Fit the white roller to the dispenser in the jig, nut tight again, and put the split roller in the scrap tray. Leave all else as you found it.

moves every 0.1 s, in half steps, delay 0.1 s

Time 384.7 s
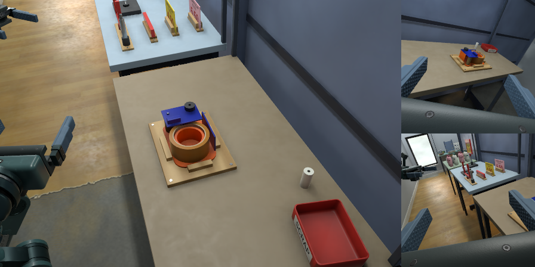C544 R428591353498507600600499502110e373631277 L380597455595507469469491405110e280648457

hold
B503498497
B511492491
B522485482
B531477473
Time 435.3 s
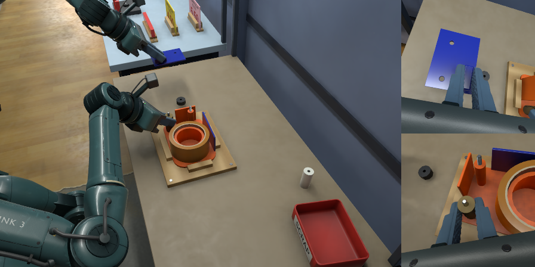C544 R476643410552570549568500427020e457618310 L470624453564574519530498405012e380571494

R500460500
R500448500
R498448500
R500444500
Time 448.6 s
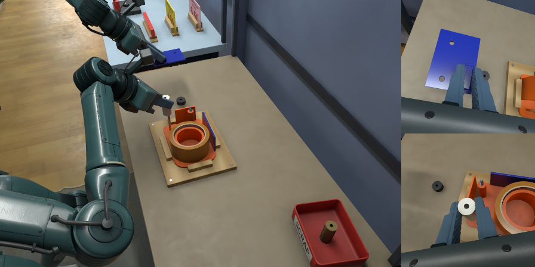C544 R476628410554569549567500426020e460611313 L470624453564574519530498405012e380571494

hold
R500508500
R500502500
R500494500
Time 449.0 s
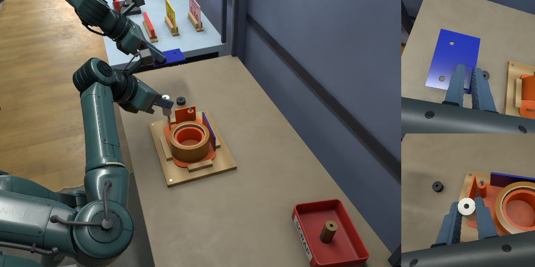C544 R476627410554569549567500426020e460612313 L470624453564574519530498405012e380571494

R500490500
R500490500
hold
hold
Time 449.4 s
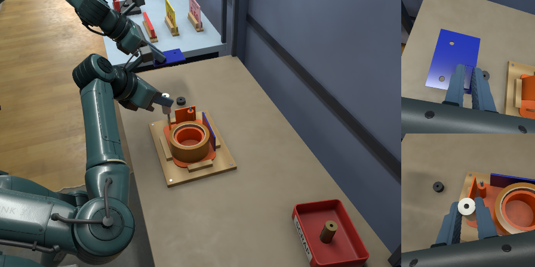C544 R476626410553570548567500426020e461611314 L470624453564574519530498405012e380571494

hold
R500502500
R500504498
R500510498
R500512500
R500514500
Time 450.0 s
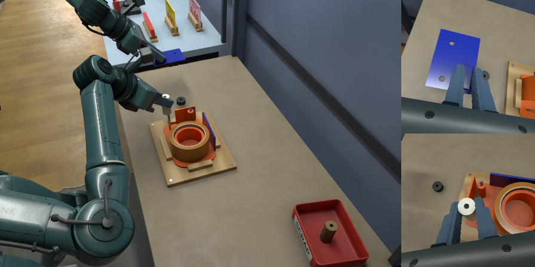C544 R476627410553570548567500426020e461611313 L470624453564574519530498405012e380571494

R500514500
R500516500
hold
hold
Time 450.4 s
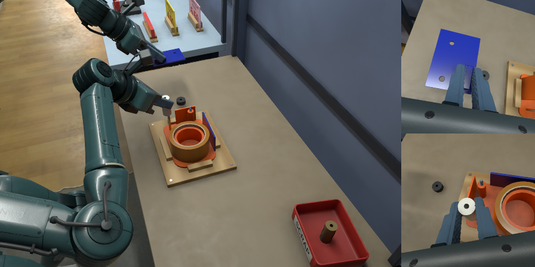C544 R476628410554568549567500426020e460612313 L470624453564574519530498405012e380571494

R500510500
R500504500
R500496500
R500490500
R500490500
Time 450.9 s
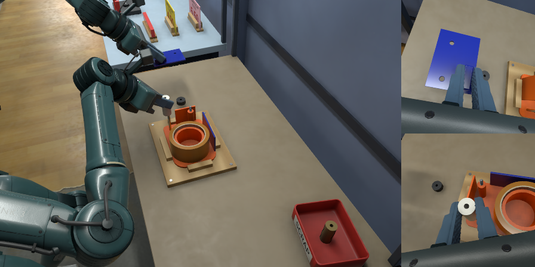C544 R476627410553570548567500426020e461611313 L470624453564574519530498405012e380571494

hold
hold
R503502503
R505504503
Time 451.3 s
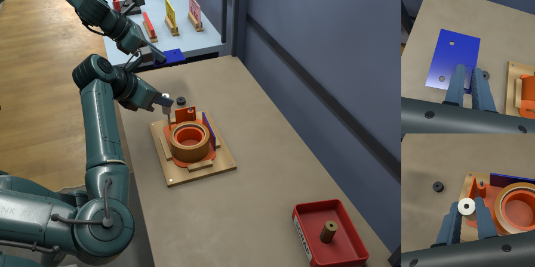C544 R476626410553570548567500426020e461611314 L470624453564574519530498405012e380571494

R503508503
R502512500
R500512500
R500512498
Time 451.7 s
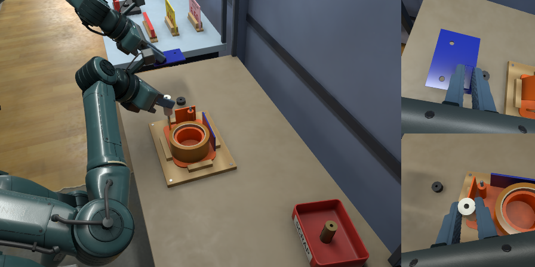C544 R477628411553570548567500426020e460612313 L470624453564574519530498405012e380571494

hold
hold
hold
R500520500
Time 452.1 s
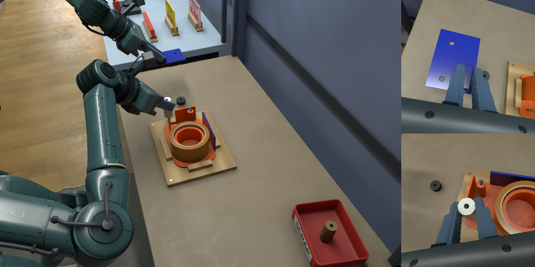C544 R477629411553570548567500426020e460612313 L470624453564574519530498405012e380571494

R500540500
R500548500
R500546500
R500538500
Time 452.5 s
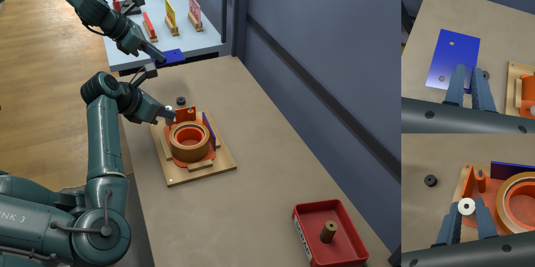C544 R477637411553570548567500426020e458615312 L470624453564574519530498405012e380571494

R500528500
R500512500
hold
hold
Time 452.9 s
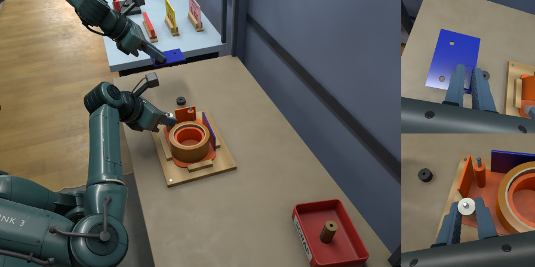C544 R477642411553570548567500426020e457618311 L470624453564574519530498405012e380571494

R500500500500498500516
hold
hold
hold
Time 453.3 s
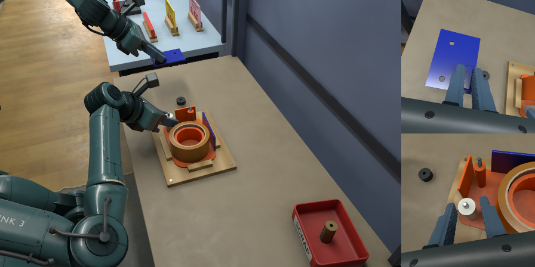C544 R477642411553570549568500426036e457618311 L470624453564574519530498405012e380571494

R497488497
R490468490
R486452482500502500540
R485444476500502500540
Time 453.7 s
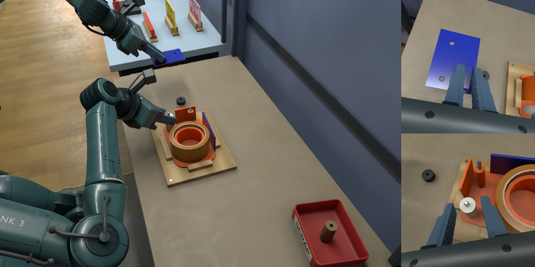C544 R476638409553570549567500426036e458617310 L470624453564574519530498405012e380571494

R495448458500502500540e513472472
R511460433500506500533
R524470413500508502500
R528474406500508502500
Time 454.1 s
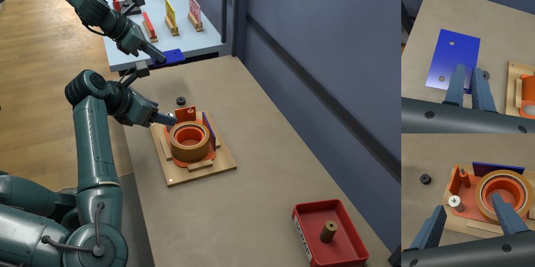C544 R476627398555569547565500424070e460612303 L470624453564574519530498405012e380571494

R530474404500510500500
R531474402500510500500
R531476402498510500500
R531476402498510500500
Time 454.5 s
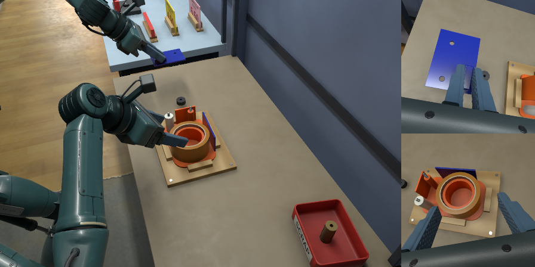C544 R484621373558570542559500419081e455606279 L470624453564574519530498405012e380571494

R530476406500508500500e461456413
R529476410500508500500
R526478424500508500500 L503500488
R518486447 L508502465
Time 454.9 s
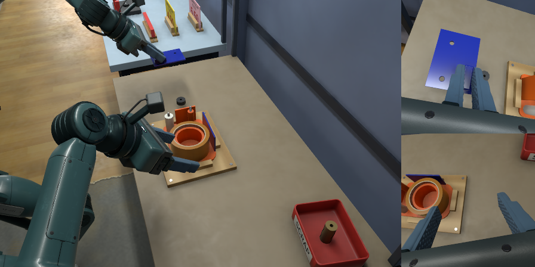C544 R490616356560570539554500416081e448599264 L470624453564574519530498405012e380571494

R512492468500504500500 L514502438500502500500
L520504412
R500500498 L523504401500502500500e585494450
L522504396e585496444
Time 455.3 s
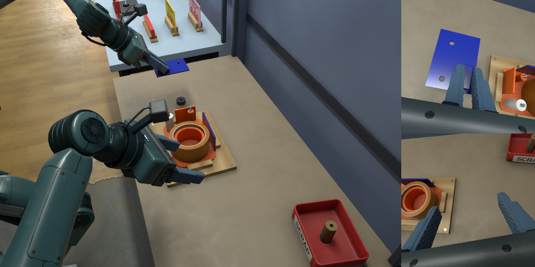C544 R492615350561570538552500415081e443595258 L474625438564574518529498404012e391571489

L522504394500502498500e583498435
L522504394
L521504400500502500500
L519504410500502500500
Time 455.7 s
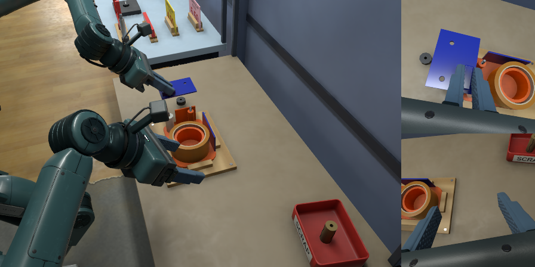C544 R492615350561570537552500415081e443595258 L479625415565574518528498404012e410571474

R500500500 L514510431500502500500
L509520461
L506522485
L501512496
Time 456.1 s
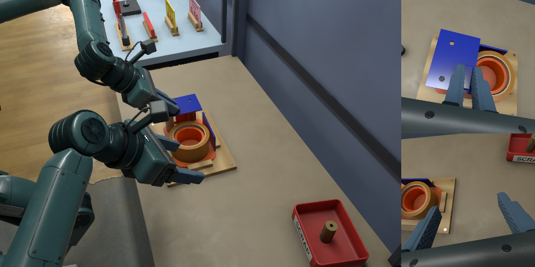C544 R492615350561570538552500415081e443595258 L482629402565574517527498404012e419573463

hold
hold
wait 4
L500500502
hold
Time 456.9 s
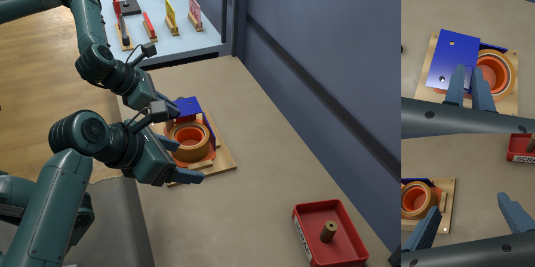C544 R492615350561570538552500415081e443595258 L482629402565574517527498404012e420574462

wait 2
L500502498
L501504496
L500512498
L500520500e504502493
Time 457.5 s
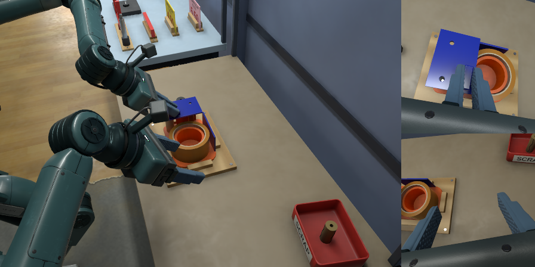C544 R492615350561570537552500415081e443595258 L482630402565574517527498404012e420574462

L500524500e503506495
L500520500
L500514500
hold
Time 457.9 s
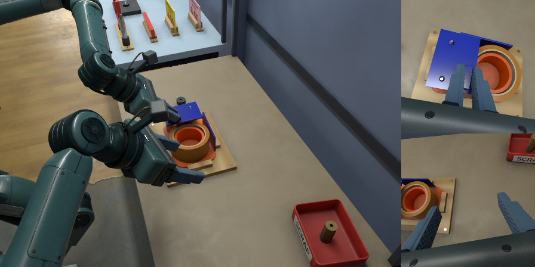C544 R492615350561570538552500415081e443595258 L482634402565574517527498404012e420576461

hold
hold
L500500500500500500514
hold
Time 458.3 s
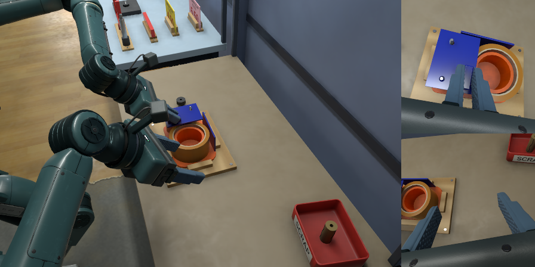C544 R492615350561570538552500415081e443595258 L482635402565574517527498404016e420576461

hold
hold
L500486500
L498464500
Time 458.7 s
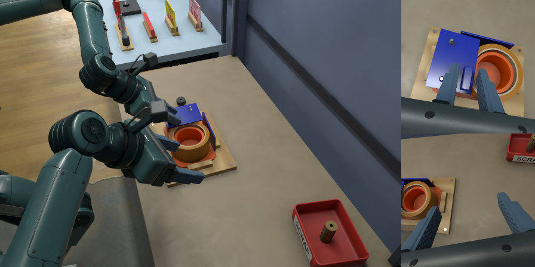C544 R492615350561570537552500415081e443595258 L482634402565574517527498404026e420576462

L498454508498496501529
L499458520494490509500
L500472537490484516500
L501488548487480520500
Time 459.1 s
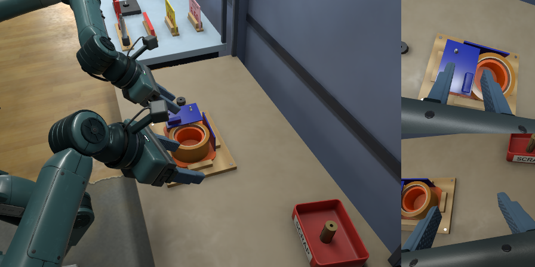C544 R492615350561570538552500415081e443595258 L482626405561577518532496405043e419572463

L502498554484476523500
L500502555482476523500
L498502555484476523500
L498502555484476523500e486496517
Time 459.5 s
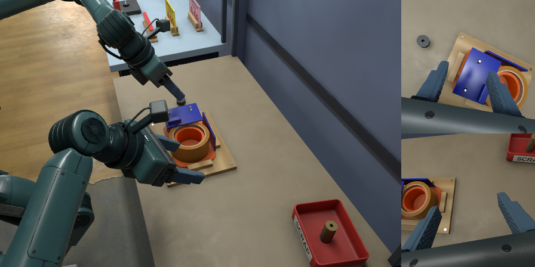C544 R492615350561570538552500415081e443595258 L482625417544588517549493413055e415572469

L500502551484476523500
L501506549484476523500
L499516549482476523500
L499526549482476523500
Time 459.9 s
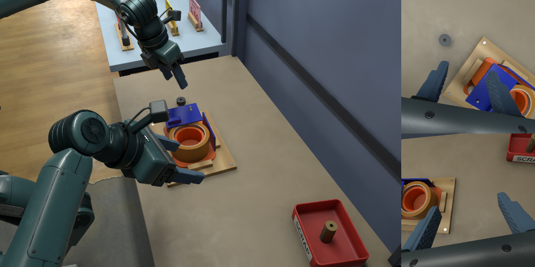C544 R492615350561570538552500415081e443595258 L481627429522597511568493427055e412573472

L499542549484478523500
L499562547484478523500
L501568541487478520500
L502556529491484514500
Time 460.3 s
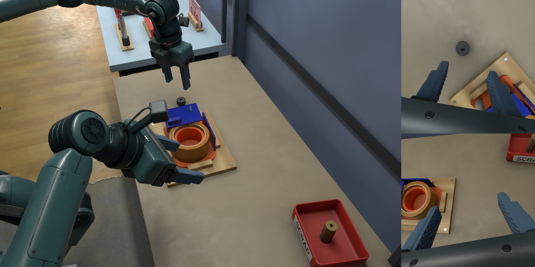C544 R492615350561570538552500415081e443595258 L481637439506600503579498439055e412578473

L500534516494490509500
L498514508
L500502502
hold
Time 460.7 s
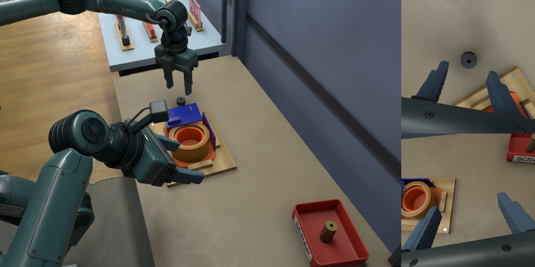C544 R492615350561570538552500415081e443595258 L481644442500600499583500444055e412583472

L502500500500500500500
hold
hold
L502520500500492500487
L504538501500484500500
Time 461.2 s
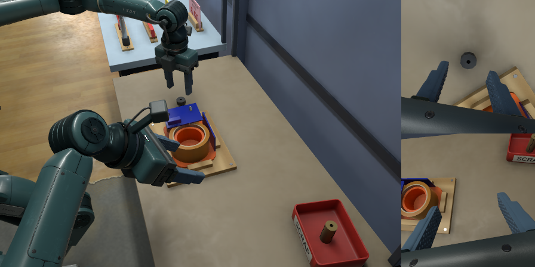C544 R492615350561570538552500415081e443595258 L481644442500600499583500444055e412583472

L502540500500486500500
L502534499500492500500
L500530498
L500526500
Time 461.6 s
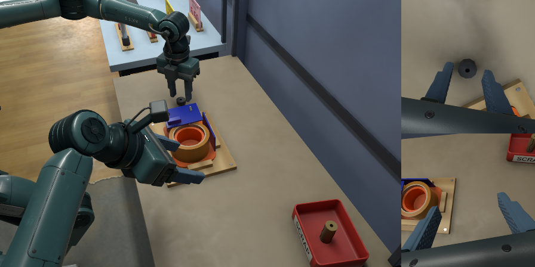C544 R491615350561570538552500415081e443595258 L482653442500600500588500452042e413587471

L500514500
L500504500
hold
L500500500500500500460
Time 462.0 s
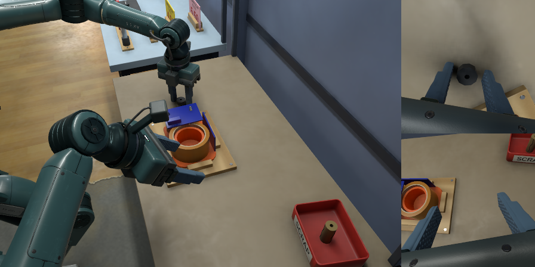C544 R492615350561570538552500415081e443595258 L482655442500600500588500452042e413588470

L500500500500498500460
L500500500500500500461
L500500500500500500500
hold
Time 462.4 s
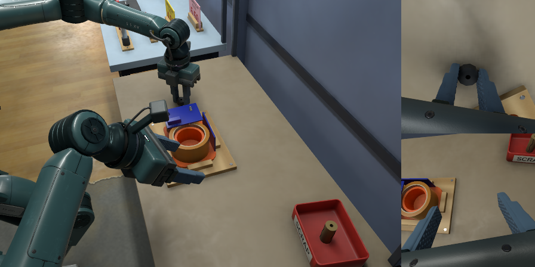C544 R492615350561570538552500415081e443595258 L482655442500600500588500452026e413588470

hold
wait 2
L500474500500488500500
L500448500500476500500
L498432500500468500500
